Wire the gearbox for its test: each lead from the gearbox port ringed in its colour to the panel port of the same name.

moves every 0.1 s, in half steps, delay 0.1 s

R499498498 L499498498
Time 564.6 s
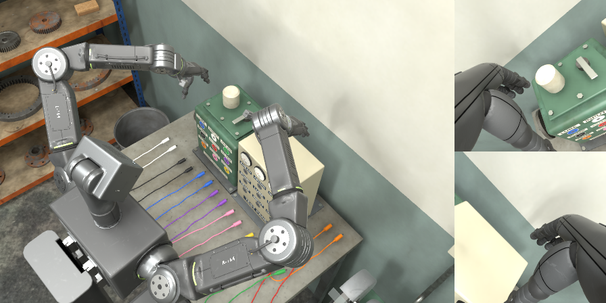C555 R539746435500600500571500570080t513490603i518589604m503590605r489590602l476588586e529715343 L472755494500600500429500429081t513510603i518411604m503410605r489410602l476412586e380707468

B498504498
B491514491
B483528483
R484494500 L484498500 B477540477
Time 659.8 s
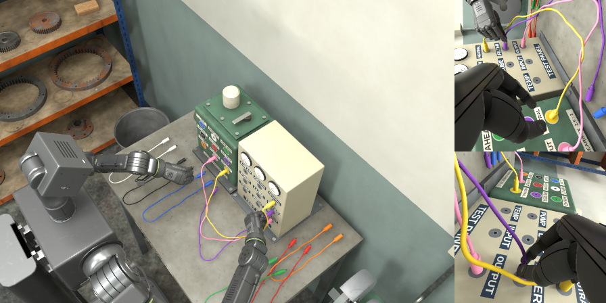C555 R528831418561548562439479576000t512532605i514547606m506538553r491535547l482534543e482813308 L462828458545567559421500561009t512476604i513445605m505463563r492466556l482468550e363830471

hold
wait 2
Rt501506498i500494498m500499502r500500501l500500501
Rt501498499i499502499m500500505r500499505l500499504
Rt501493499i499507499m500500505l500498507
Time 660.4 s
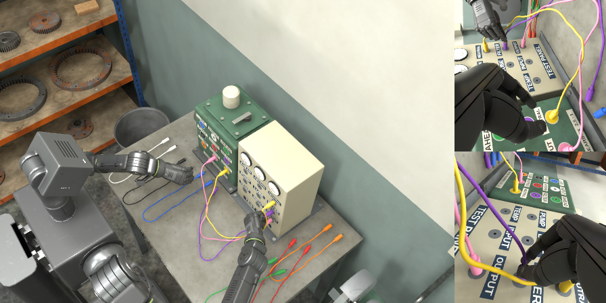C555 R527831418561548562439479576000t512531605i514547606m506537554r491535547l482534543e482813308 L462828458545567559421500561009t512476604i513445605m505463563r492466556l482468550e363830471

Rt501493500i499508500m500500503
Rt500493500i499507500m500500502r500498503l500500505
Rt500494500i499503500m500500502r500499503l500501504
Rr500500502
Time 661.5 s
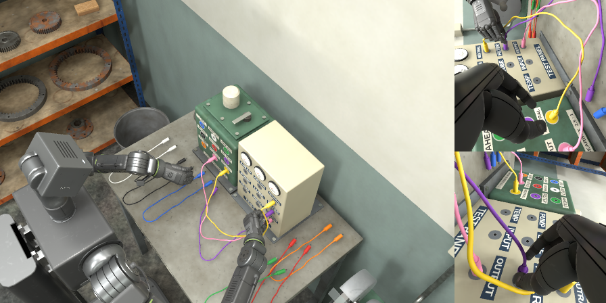C555 R527831418561548562439479576010t513522605i513555605m505537562r492534556l483533551e481812308 L462828458545567559421500561009t512476604i513445605m505463563r492466556l482468550e363830471

R491492495 L495512496503500500500
R477482490t501501500 L490536490504498498500
R461470485494504501500 L485570481506494495500
R448460485485506506500t500501500 L479600471509492492500
R443458489477510510500t499501500l500500499 L479620471511492493500
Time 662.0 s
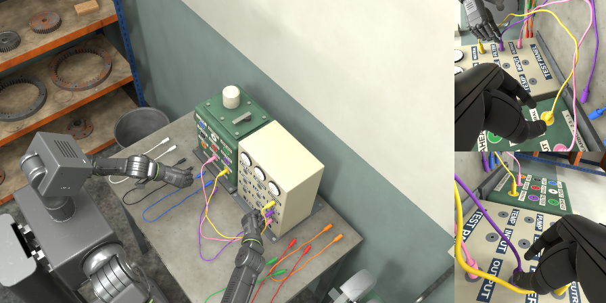C555 R524829417562549562439479577009t514523605i513554605m506536562r491533556l482533551e482810305 L461833457545566561420500560009t512476604i513445605m505463563r492466556l482468550e360832469

R448458495472514513500 L484626478509494495500
R454462500471520515500 L499616492
R460464502468522515500l501499499 L515602504504498498500
R456462498469520514500 L533574513
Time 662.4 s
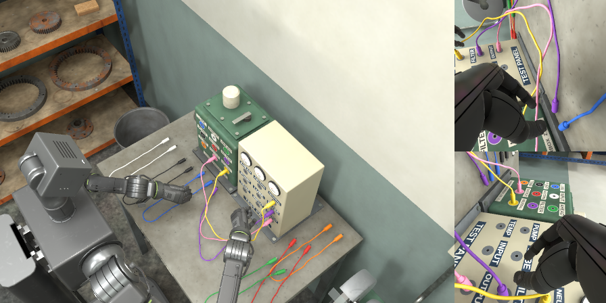C555 R516823415562561550446487583008t513524605i513554605m506536562r491533556l482533550e483807304 L459852453545561566418500557009t512476604i513445605m505463563r492466556l482468550e351836459

R443458491470518512500 L552542518
R437460484477514510500 L565518518
R437464476 L572504518
R450474479492504504500 L570498517
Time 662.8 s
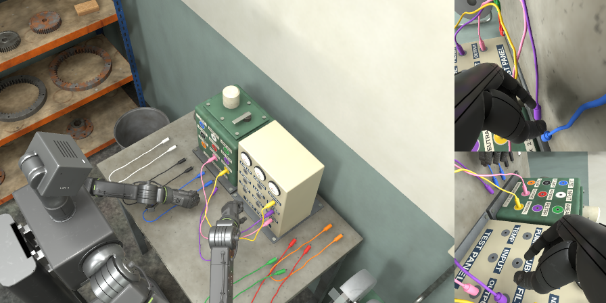C555 R507817414561572532455498589008t513524605i513554605m506536562r491533556l482533550e486807310 L467862456545560566417500556009t512476604i513445605m505463563r492466556l482468550e356838456

L569496516
R485494493499500502500 L554496512
R494498498 L534498509
hold
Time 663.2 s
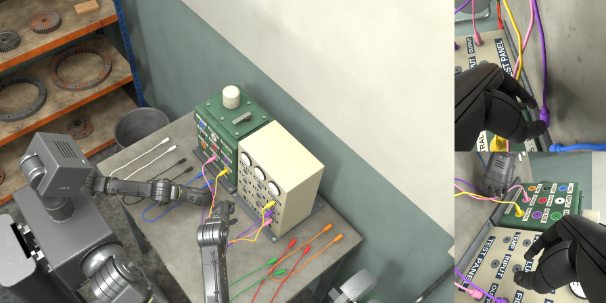C555 R502814411561574529457500590008t513524605i513554605m506536562r491533556l482533550e487806309 L478862459545560566417499556009t512476604i513445605m505463563r492466556l482468550e367838457

hold
hold
hold
hold
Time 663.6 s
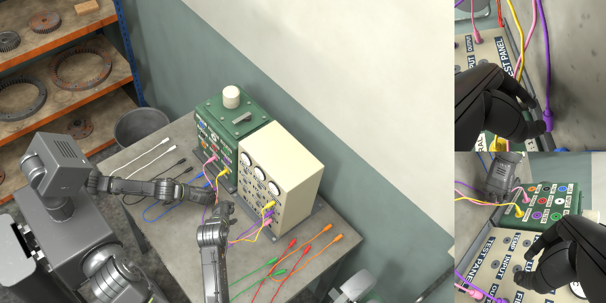C555 R501814411560574529457500590008t513524605i513554605m506536562r491533556l482533550e487806309 L480862459545560566417500556009t512476604i513445605m505463563r492466556l482468550e369838457

hold
R496498502
hold
R496498502
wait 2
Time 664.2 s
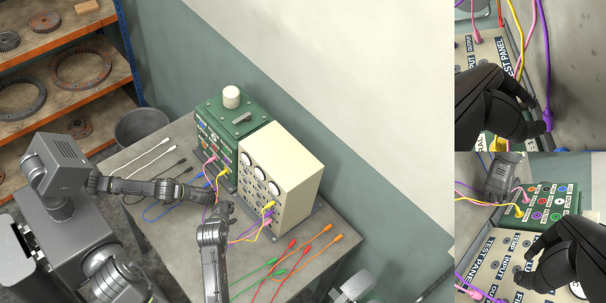C555 R501814411560574529457500590008t513524605i513554605m506536562r491533556l482533550e487806309 L480862459545560566417500556009t512476604i513445605m505463563r492466556l482468550e369838457

L500504503498492499500
L504508505498486499500
L505516504498486499500
L503520502500488500500
L500520500500494500500
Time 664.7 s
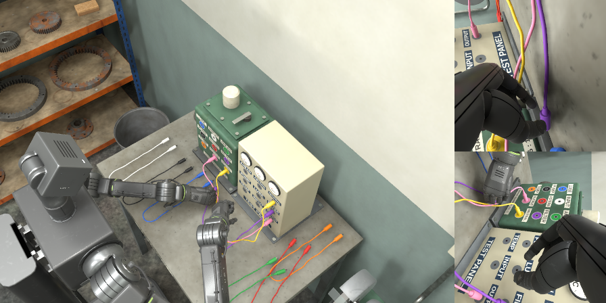C555 R501814411560574529457500590008t513524605i513554605m506536562r491533556l482533550e487806309 L481863460541560568414500552009t512476604i513445605m505463563r492466556l482468550e370839454

L497514500
L497506500
hold
hold
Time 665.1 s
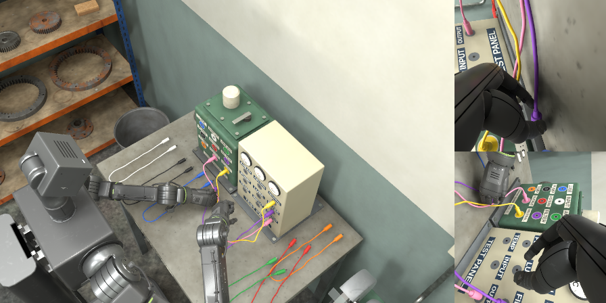C555 R501814411560574529457500590008t513524605i513554605m506536562r491533556l482533550e487806309 L481866460540560569413500549009t512476604i513445605m505463563r492466556l482468550e371840452

Lt500496500i500505500
hold
Lt500496500i500506500
Lt500496500i501506500
Lt500496500i501506500
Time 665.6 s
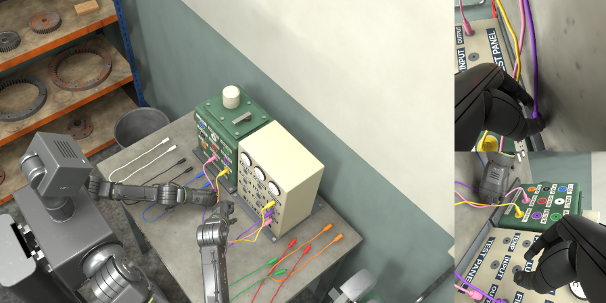C555 R501814411560574529457500590008t513524605i513554605m506536562r491533556l482533550e487806309 L481866460540560569413500549003t512473604i513450606m505463563r492466556l482468550e371840452

Lt500496500i501506499
Lt500498499
Lt501492498i502510497m500500498r500500498l500499499
Lt501490497i502511496m500500497l501500498
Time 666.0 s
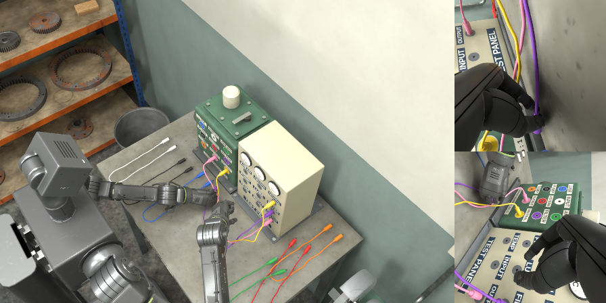C555 R501814411560574529457500590008t513524605i513554605m506536562r491533556l482533550e487806309 L481866460540560569413500549000t512471605i514454606m505463563r492466556l482468550e371840452

Lr500500497l501500498
Lm500500497l501500498
Lr500500498l500500498
L491494498m500500497r500500498l500500498
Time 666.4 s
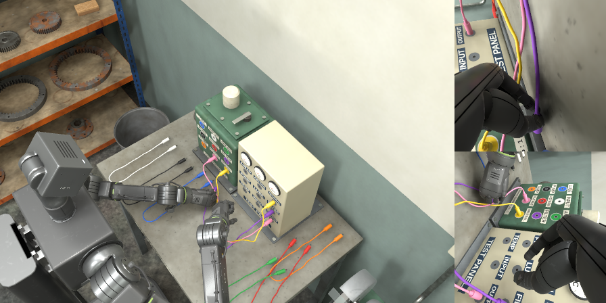C555 R501814411560574529457500590008t513524605i513554605m506536562r491533556l482533550e487806309 L481866460540560569413500550000t512470605i514455606m505463559r492467553l483467547e371840452

L479480491
L459474484m500500497r500500498l500499498
L437478476
L418486474
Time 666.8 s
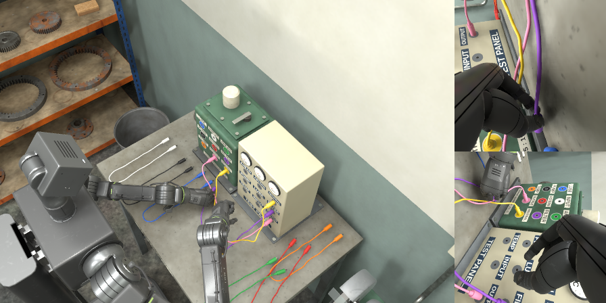C555 R501814411560574529457500590008t513524605i513554605m506536562r491533556l482533550e487806309 L479864459540560569413500550000t512470605i514455606m505463556r492467551l482467545e368840452

L410490473m500499498r500499498l500499499
L408486471
L411476471
L427462471
